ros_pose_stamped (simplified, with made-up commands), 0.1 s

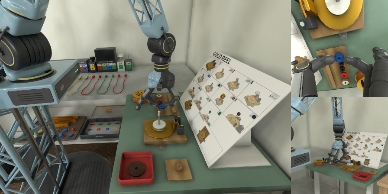R 578 -49 43, 1 0 -100, -94 35 -1, 22, tips 0 -24 158, 30 106 171, 0 21 160, -30 105 171. Camera 444 -643 420, 9 88 -47, 99 -12 -4
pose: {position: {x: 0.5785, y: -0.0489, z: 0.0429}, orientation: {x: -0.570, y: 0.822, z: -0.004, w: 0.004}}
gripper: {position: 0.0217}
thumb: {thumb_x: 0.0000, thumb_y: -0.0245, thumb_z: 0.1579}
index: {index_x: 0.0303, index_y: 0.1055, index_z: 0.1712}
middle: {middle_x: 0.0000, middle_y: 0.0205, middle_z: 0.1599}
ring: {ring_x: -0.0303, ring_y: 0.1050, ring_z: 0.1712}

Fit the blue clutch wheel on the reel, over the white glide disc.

pose: {position: {x: 0.5748, y: -0.0607, z: 0.0652}, orientation: {x: -0.526, y: 0.850, z: -0.002, w: 0.002}}
gripper: {position: 0.0070}
thumb: {thumb_x: 0.0000, thumb_y: -0.0197, thumb_z: 0.1559}
index: {index_x: 0.0303, index_y: 0.1003, index_z: 0.1741}
middle: {middle_x: 0.0000, middle_y: 0.0140, middle_z: 0.1572}
ring: {ring_x: -0.0303, ring_y: 0.0974, ring_z: 0.1752}
